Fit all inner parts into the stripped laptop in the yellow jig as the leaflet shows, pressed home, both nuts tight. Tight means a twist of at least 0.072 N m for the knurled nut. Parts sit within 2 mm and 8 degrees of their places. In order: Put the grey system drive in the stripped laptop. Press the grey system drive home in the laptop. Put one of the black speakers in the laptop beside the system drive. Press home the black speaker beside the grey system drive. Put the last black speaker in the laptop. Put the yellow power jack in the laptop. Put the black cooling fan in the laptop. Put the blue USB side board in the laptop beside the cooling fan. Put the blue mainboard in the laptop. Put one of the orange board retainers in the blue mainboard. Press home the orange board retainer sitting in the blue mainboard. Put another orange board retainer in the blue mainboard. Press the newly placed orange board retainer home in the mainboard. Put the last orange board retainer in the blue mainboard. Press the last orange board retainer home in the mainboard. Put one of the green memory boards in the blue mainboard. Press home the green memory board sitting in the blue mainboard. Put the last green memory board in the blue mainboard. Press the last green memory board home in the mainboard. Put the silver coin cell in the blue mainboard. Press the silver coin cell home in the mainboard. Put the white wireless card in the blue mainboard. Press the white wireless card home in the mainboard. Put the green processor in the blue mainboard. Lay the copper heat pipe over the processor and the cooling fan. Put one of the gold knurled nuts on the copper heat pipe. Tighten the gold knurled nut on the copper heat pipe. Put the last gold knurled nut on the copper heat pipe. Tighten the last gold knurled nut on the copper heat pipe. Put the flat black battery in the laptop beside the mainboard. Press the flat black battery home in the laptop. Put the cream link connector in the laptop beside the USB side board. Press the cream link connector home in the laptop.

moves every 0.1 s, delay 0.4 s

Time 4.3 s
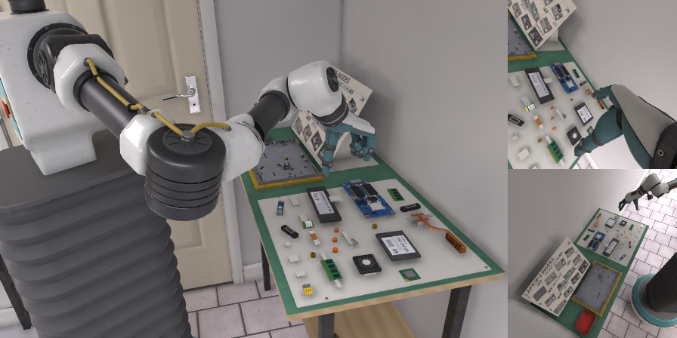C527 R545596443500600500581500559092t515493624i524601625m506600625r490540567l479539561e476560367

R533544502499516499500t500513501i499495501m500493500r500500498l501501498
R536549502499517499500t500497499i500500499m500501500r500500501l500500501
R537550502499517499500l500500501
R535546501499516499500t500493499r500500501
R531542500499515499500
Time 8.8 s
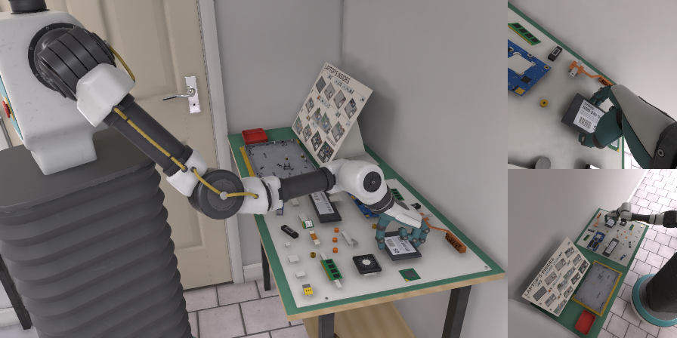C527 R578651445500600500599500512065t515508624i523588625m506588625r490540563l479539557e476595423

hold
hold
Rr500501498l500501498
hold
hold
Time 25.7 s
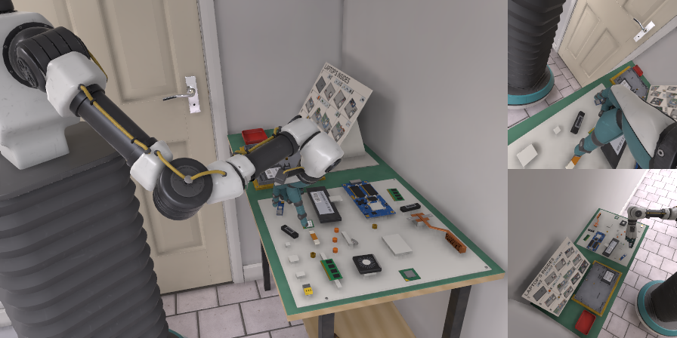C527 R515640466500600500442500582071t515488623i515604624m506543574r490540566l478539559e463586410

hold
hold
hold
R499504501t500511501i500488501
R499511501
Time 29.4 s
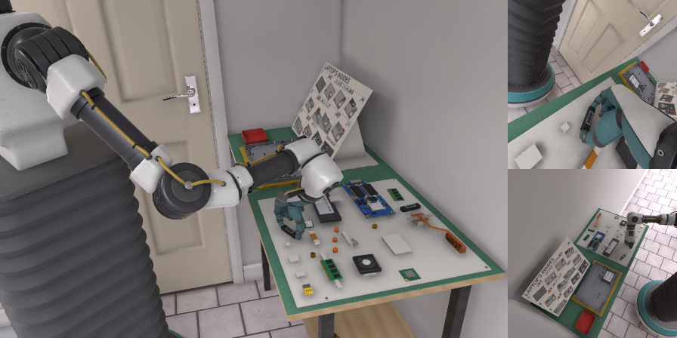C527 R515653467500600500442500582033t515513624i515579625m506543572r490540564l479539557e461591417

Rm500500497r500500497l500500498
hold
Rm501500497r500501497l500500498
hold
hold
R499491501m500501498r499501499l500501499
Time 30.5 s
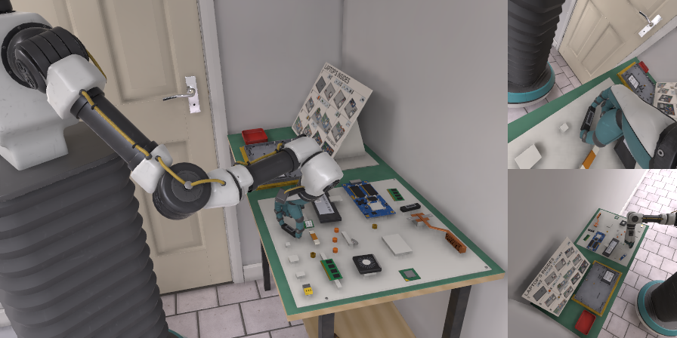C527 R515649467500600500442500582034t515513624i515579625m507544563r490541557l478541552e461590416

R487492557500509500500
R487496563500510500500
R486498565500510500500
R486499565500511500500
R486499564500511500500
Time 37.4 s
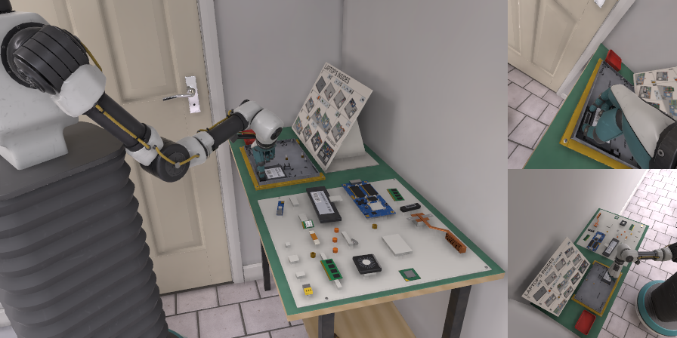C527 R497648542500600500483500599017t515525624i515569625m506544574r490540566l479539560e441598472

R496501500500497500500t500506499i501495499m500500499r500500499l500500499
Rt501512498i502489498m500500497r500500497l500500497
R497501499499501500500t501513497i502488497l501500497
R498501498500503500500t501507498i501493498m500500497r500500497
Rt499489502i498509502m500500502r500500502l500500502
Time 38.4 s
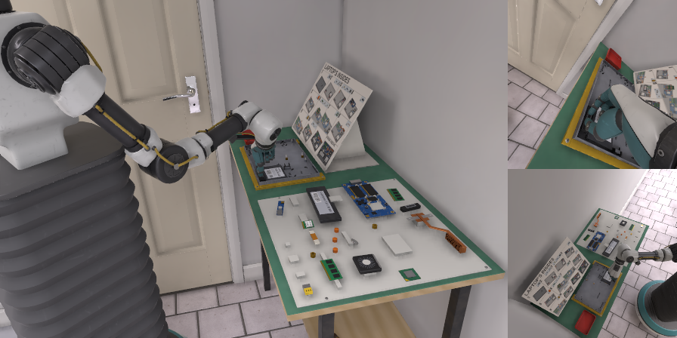C527 R497649542500600500485500599010t515529623i516564624m506544573r490540564l479539558e440599471

R498491500t500506500i500498500
R499493500t500505500i500497500
Rt500503500
R499497500
Ri500499500
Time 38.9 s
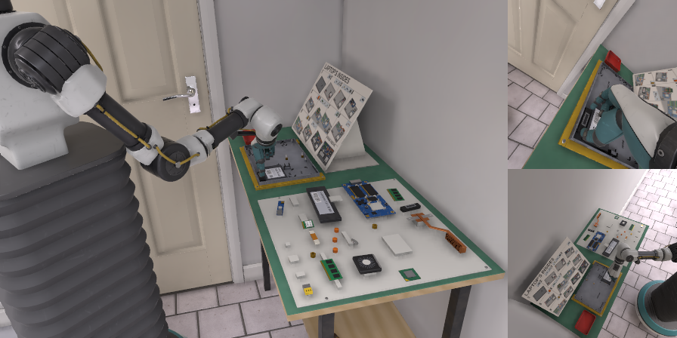C527 R497646542500600500484500599025t515519625i515574625m506544575r490540566l479539559e441598472

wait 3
R499492500
R499485499t500494500i500506500
R503484493500503500500t500487500i500513500
R507488485500507500500
R514493473500512500500
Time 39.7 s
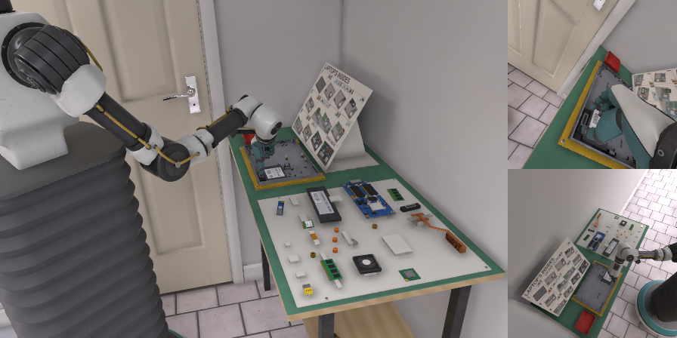C527 R497645542500600500484500599022t515521625i515572625m506544575r490540566l479539559e441598472

R520497462500517500500
R524499455500520500500
R526499451500522500500
R527498449500523500500
R527498449500523500500
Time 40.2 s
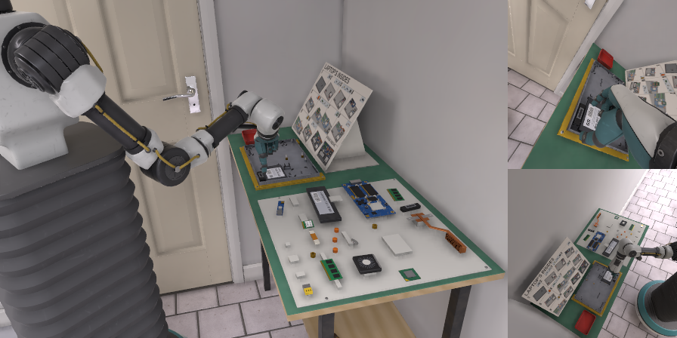C527 R502639534500600500497500600040t515509625i515585625m506544575r490540566l479539559e442601462

R527498449500523500500
R527499450500522500500
R526499451499522500500
R527499450499523500500
R527499450500523499500
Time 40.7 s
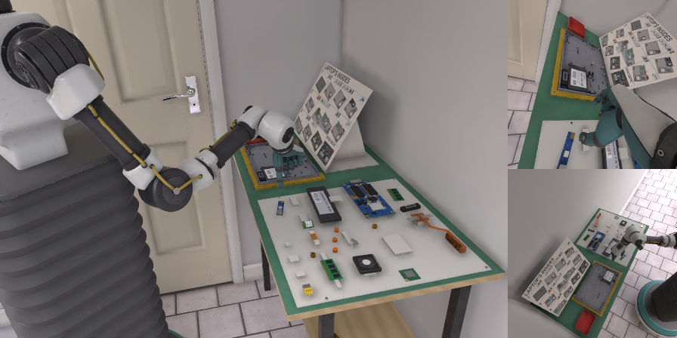C527 R520639505499600500541500591041t515509625i515585625m506544575r490540566l479539559e447603438

R526499451500522499500
R526498450499522500500
R526498451499522500500
R526498454500521499500
R523499458500519499500
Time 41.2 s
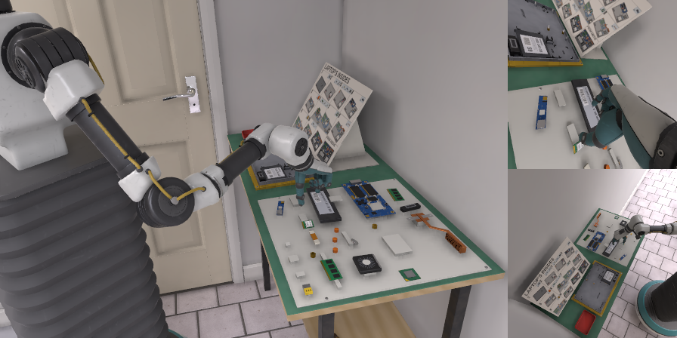C527 R534640481499600501572500569041t515509625i515585625m506544575r490540566l479539559e452597417

R518499466500516500500
R514499473499513500500
R509498482499509500500
R505498490500505500500
R502498495
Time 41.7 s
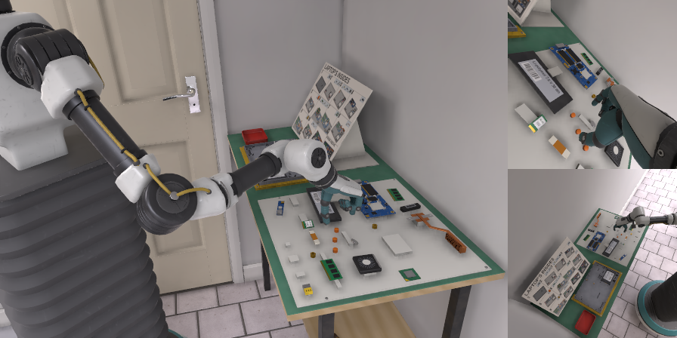C527 R549639457500600501593500538041t515509625i515585625m506544575r490540566l479539559e456590406

hold
hold
hold
B503497505
R499499501 B511489518
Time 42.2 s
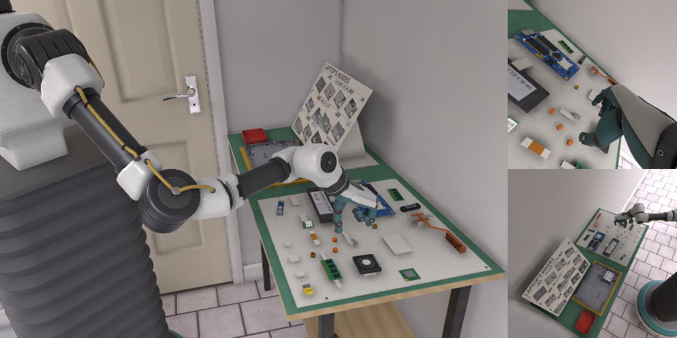C527 R553639449499600501596500527041t515509625i515585625m506544575r490540566l479539559e458588405

B522479535
B532470550
B538465559
R504501502499501500500 B539465560
B534469553
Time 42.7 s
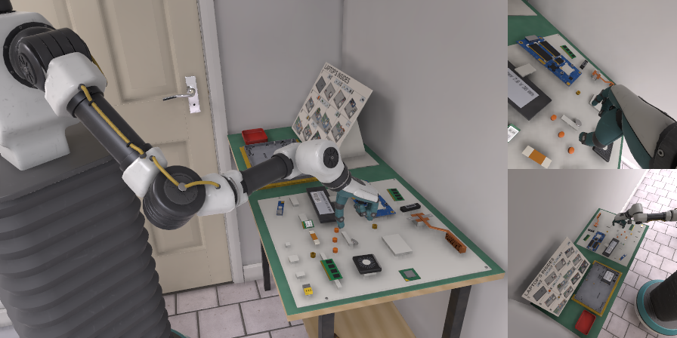C527 R558638459500600501595500532041t515509625i515585625m506544575r490540566l479539559e467588410

R493494501 B526476540
B514487523
hold
hold
hold
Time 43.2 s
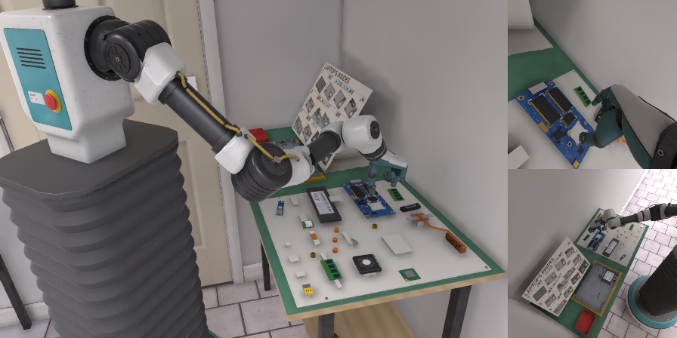C527 R585641499499600500587501549041t515509625i515585625m506544575r490540566l479539559e502588432

hold
hold
hold
hold
hold
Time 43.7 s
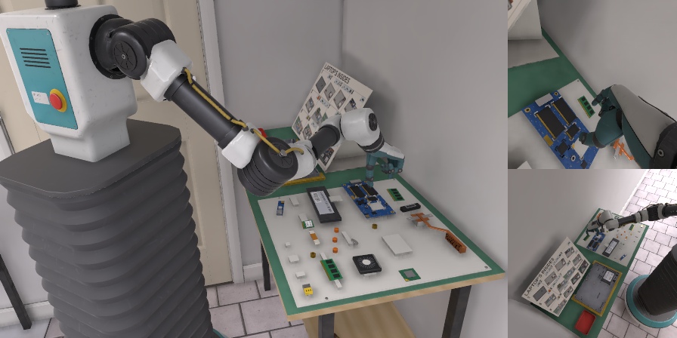C527 R583639501500600500586500551041t515509625i515585625m506544575r490540566l479539559e503588434

hold
hold
hold
hold
hold
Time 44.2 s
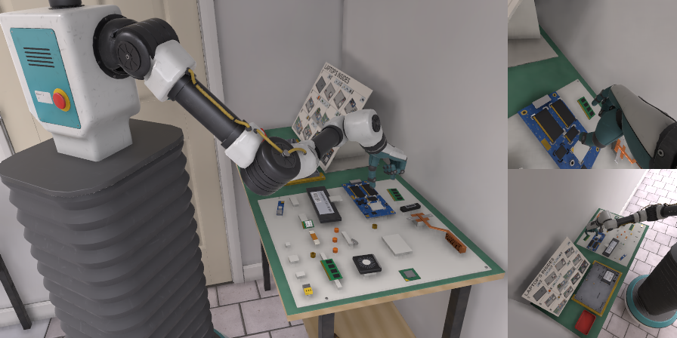C527 R584640502500600500586500551041t515509625i515585625m506544575r490540566l479539559e503588434

hold
hold
R502498497500502500500
R507498492500504500500
R515498485500509500500
R522498479500512500500
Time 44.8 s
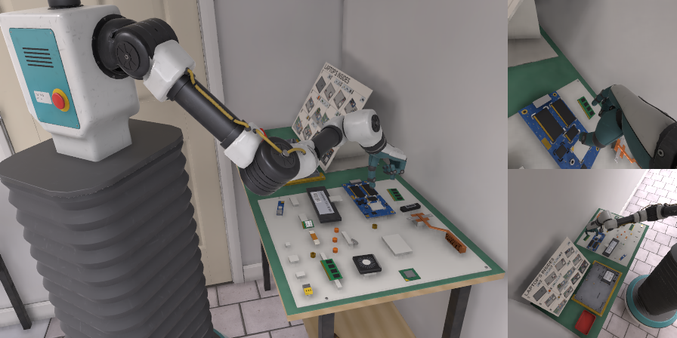C527 R584640501500600500586500551041t515509625i515585625m506544575r490540566l479539559e503588434

R526498475500514500500
R525499475500514499500
R518505481500511499500
R511511488500507500500
R505512495500504500500
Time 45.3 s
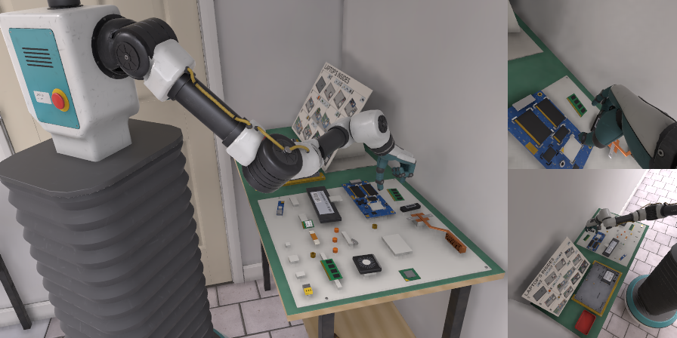C527 R592640494499600500593500538041t515509625i515585625m506544575r490540566l479539559e506586435

R501508498
R498504500
hold
hold
hold
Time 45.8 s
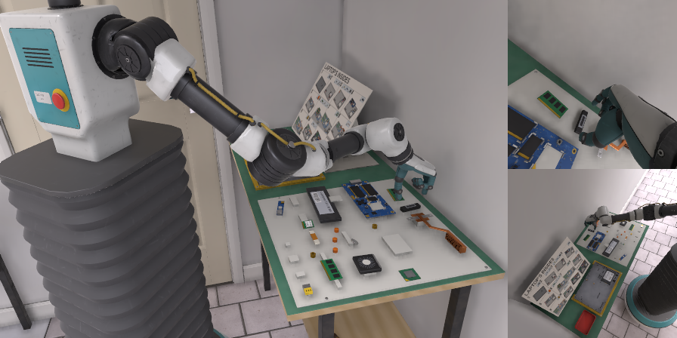C527 R600644487499600501597500523041t515509625i515585625m506544575r490540566l479539559e507586440

hold
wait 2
R499502500500498500500
R499507500499497500500
R498510500499496500500
R498511500500497499500
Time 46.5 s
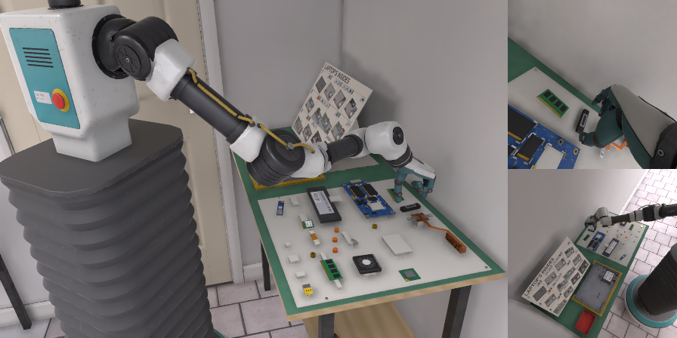C527 R600645487500600500597500524041t515509625i515585625m506544575r490540566l479539559e507587440

R498510500
R499507500
R499502500
hold
hold
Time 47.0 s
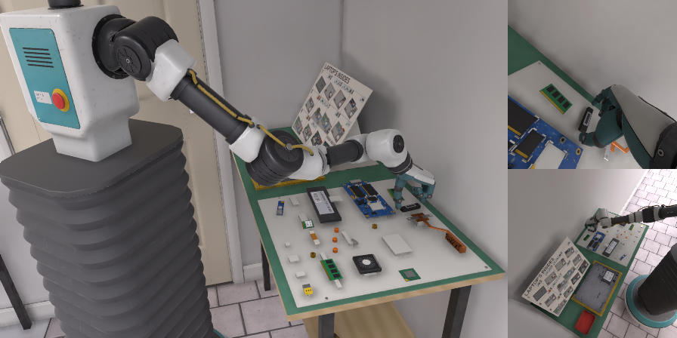C527 R600651487500600500596500528041t515509625i515585625m506544575r490540566l479539559e506588442

hold
Rt500506500i500495500
hold
Rt500506500i500495500
Rt500499500i500499500
Rt500504500i500494500m500500499r500500499
Rt501510499i501489499m500500497r500500497l501500498
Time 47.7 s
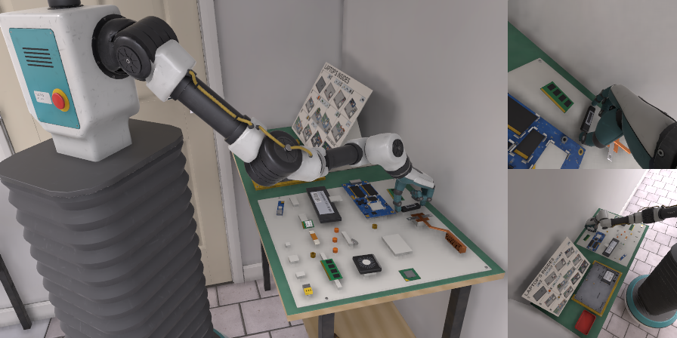C527 R600652487500600500596500528037t515511625i515583625m506544575r490540566l479539559e506588443

Rt501515498i501486498
Rm500500497r500500497l501500497
Rt501516498i501485498m500500497r500500497l501500497
Rm500500497r500500497
Rm500500497r500500497l500500498
Rm500500497r500500497l500500498
hold
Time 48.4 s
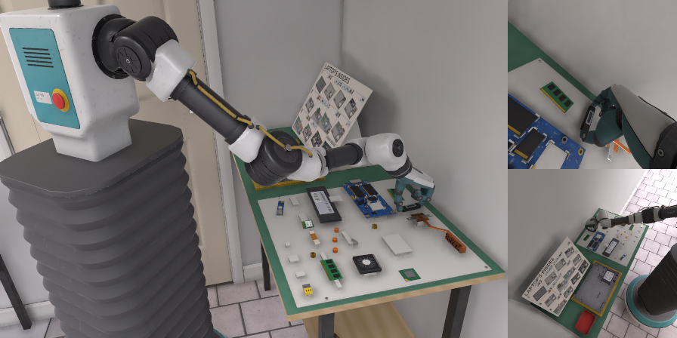C527 R600652487500600500596500528033t515514624i515580625m506544571r490540562l479539556e506588443

Rm500500497r500501498l500501498
hold
Rm500500497r500501498
hold
Rm500501498r499501499l500501499
hold
R499494500
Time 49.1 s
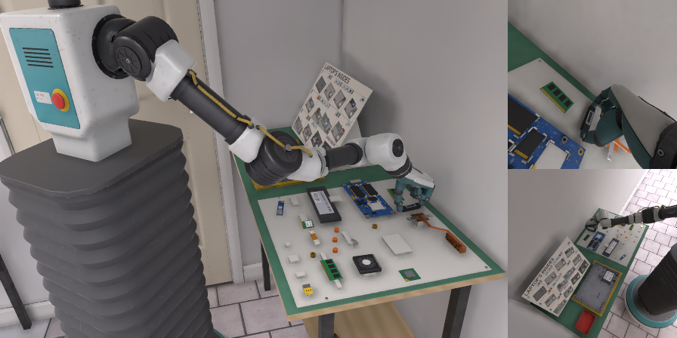C527 R600652487500600500596500528033t515514625i515580625m506544564r490541557l479540552e506588443

R499488500r500502499l500501499
R497479502500499500500
R493470505500497500500
R485470513500493500500
R474478523500488500500
R464488532500483501500
R458495538500480501500
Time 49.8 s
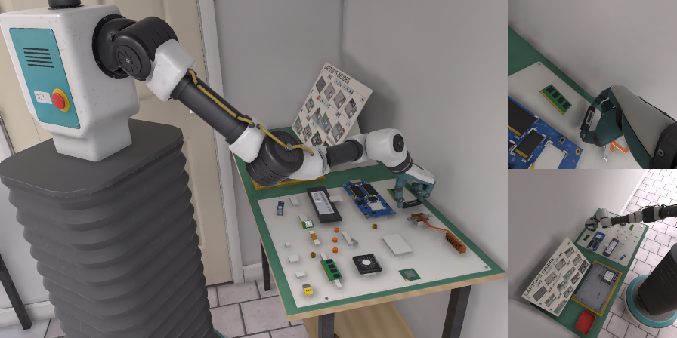C527 R599646487500600500596500529033t515514625i515580625m506545563r490543556l478542551e507586438

R456498541500478500500
R455499541500478500500
R455499542500478501500
R456499542500478501500
R456498542500478500500
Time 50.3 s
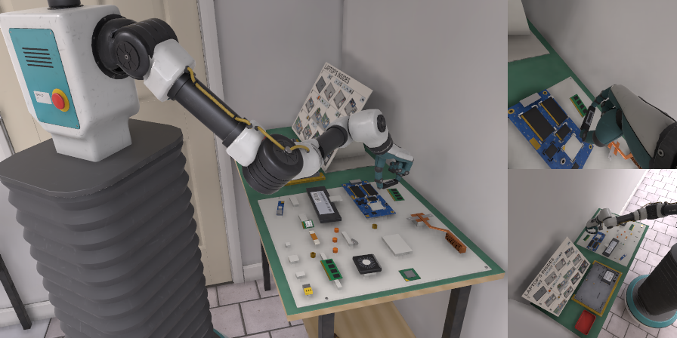C527 R583639502500600500584500554033t515514625i515580625m506545563r490543556l478542551e503589433

R456499541500479500500
R455499541501479501500
R455499541501478501500
R456498541500478500500
R456498541500478500500
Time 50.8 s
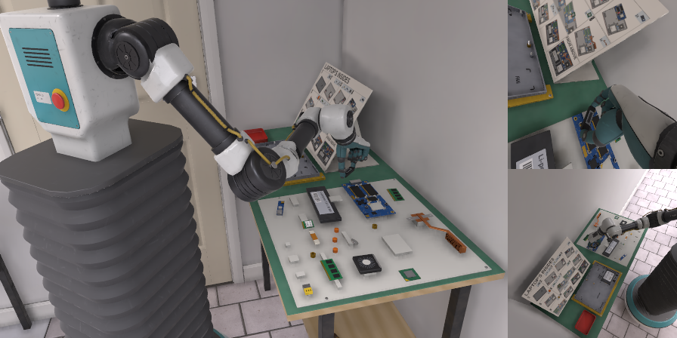C527 R558639523501600499555500583033t515514625i515580625m506545563r490543556l478542551e493598443

R457498540500479500500
R459499537500480500500
R465499532500483500500
R471499526500486500500
R479498519500490500500t500515498
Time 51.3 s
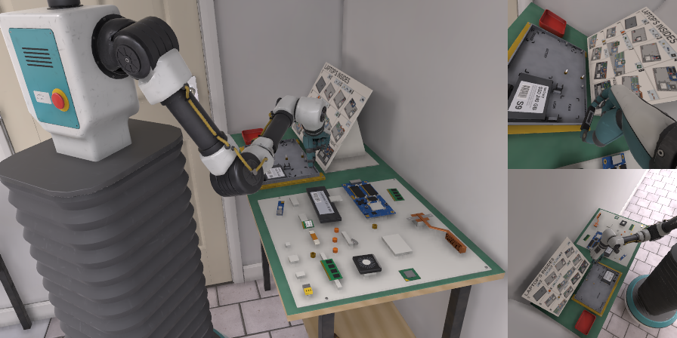C527 R534639545500600500518500598033t515514625i515580625m506545563r490543556l478542551e481605462

R486498511500493501500
R492498506
R496499502
hold
hold
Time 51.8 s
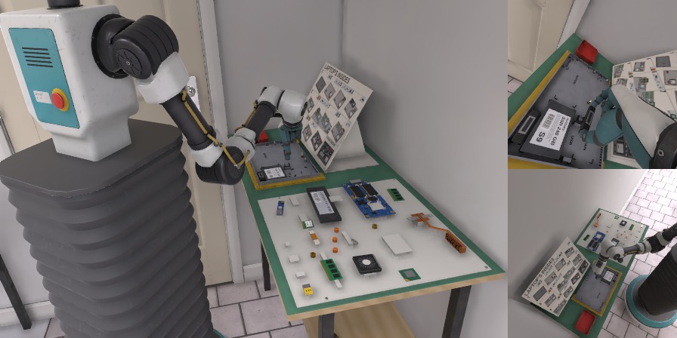C527 R518639559501600500492500600033t515514624i515580625m506545563r490543556l478542551e473605475

B500501501
B497507509
B491516522
B487523532
B487523531
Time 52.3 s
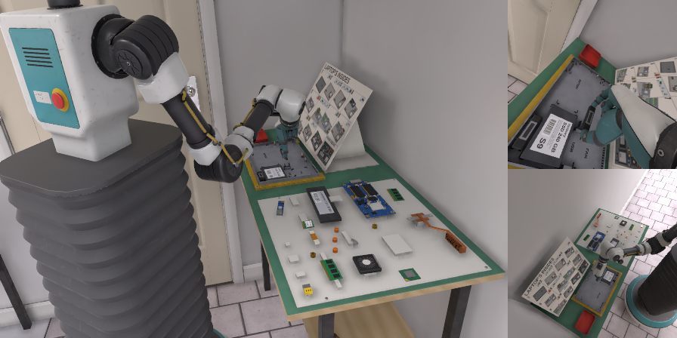C527 R517639560500600500490500600033t514514624i515580625m506545563r490543556l478542551e473605476

B492516519
hold
hold
hold
hold
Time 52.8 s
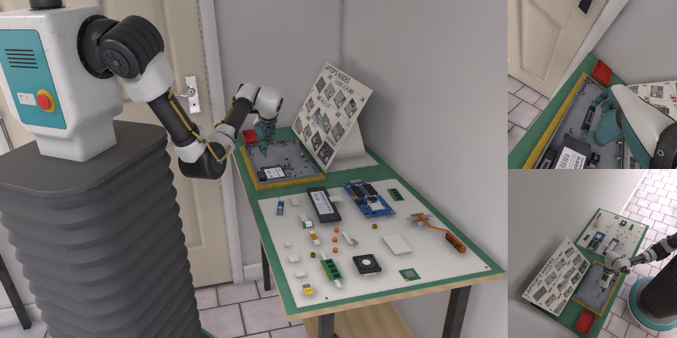C527 R495638569501600500481500598033t514514624i515580625m506545563r490543556l478542551e461605482

hold
hold
hold
hold
hold
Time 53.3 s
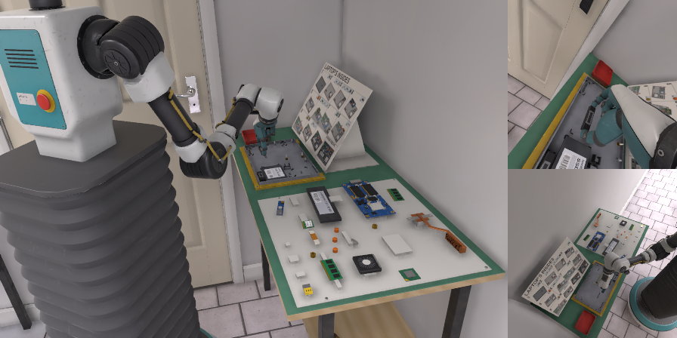C527 R499640569499600500481500598033t514514624i515580625m506545563r490543556l478542551e462605482

hold
hold
hold
hold
R498498500
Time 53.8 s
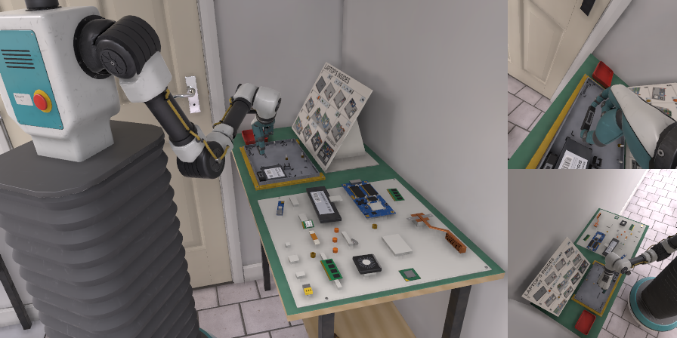C527 R498639569500600500481500598033t514514624i515580625m506545563r490543556l478542551e461605482

hold
R498498499
hold
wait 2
R496498507
R492498517
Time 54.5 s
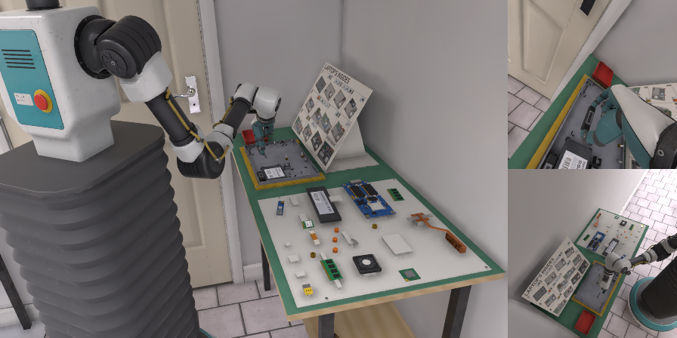C527 R498639569500600500481500598033t514514624i515580625m506545563r490543556l478542551e461605482

R486498532
R482498543
R481500545500501500500
R483504539
R489512526
R493517514
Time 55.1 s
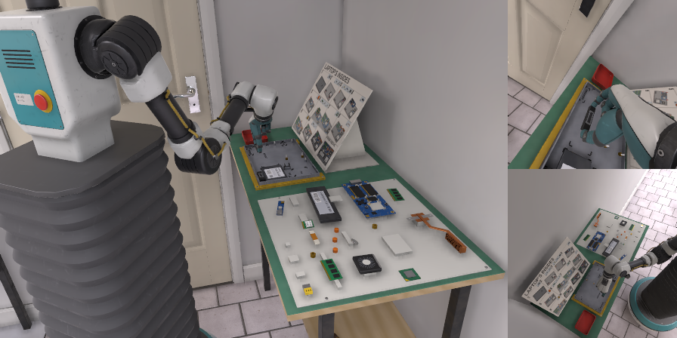C527 R494639578499600500481500598033t514514624i515580625m506545563r490543556l478542551e456602493

R497517504
R498513501
R499506499
hold
hold
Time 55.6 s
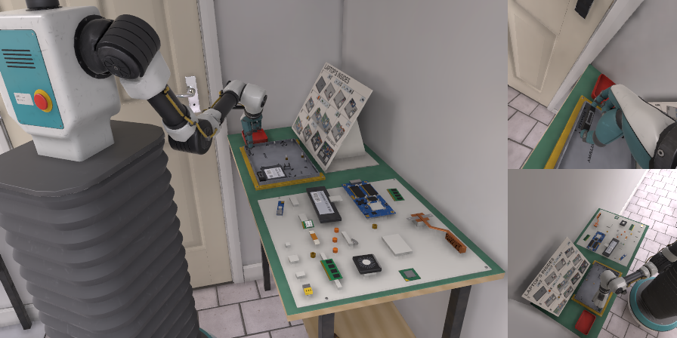C527 R487645593499600499482501598033t514514624i515580625m506545563r490543556l478542551e453597503

hold
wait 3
R500500500
R500502500499500500500
R500503500
R499502500
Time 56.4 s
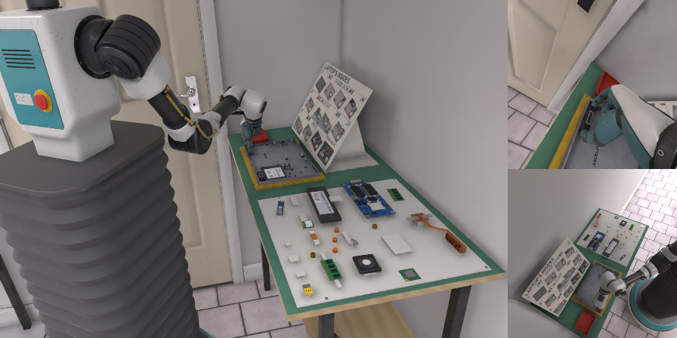C527 R487648593499600500482500598033t514514624i515580625m506545563r490543556l478542551e453597503

R499500499
Rt501512499i501489499
Rt500504500i500496500
Rt500499500i500501500
Rt500497500i500503500
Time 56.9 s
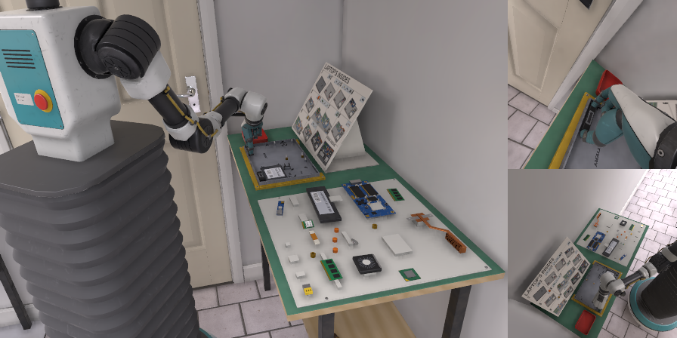C527 R487650593499600499482501598033t514514624i515580625m506545563r490543556l478542551e453596503

Rt500497500
hold
Rm500500501r500500501l500500501
Rm500499504r500499504l500499503
Rm500499505r500498504
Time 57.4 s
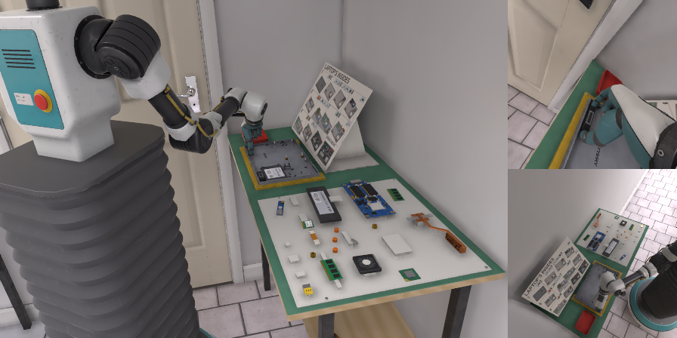C527 R487650593499600499482501598038t514511625i515583625m506545563r490543556l478542551e453596503

Rl501498502
Rl501500501
Rl501500501
hold
hold
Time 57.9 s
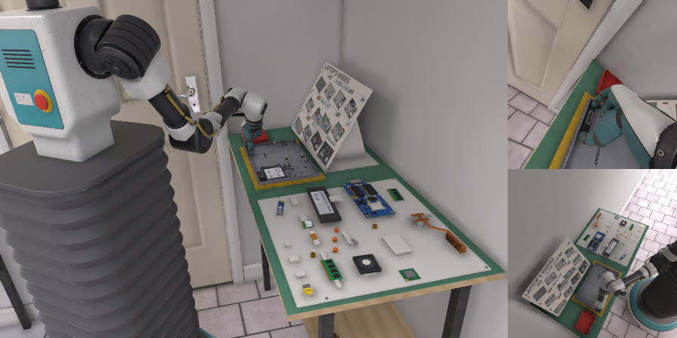C527 R487650593499600499482501598039t514510625i515583625m506544568r490541560l478540554e453596503

R499492500
R499485499
R501476495500502500500m500500502r500500502l500499501
R505473488500504500500t501500500m500500504r500499503l500500502
R513479476500508500500m500500505r500499504l500500503
R521488464501513500500l500500502
R526496455501516500500m500500503r500500502l500500502
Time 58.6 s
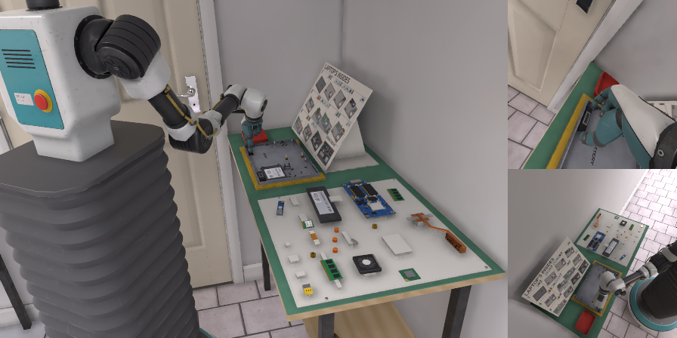C527 R488645593499600499483501599039t514510625i515583625m506544568r490541560l479540555e453597503

R528498451500517500500r500500502
R527499453500517500500
R525499458500515499500l501499501
R519499467500512499500
R514498474500510500500
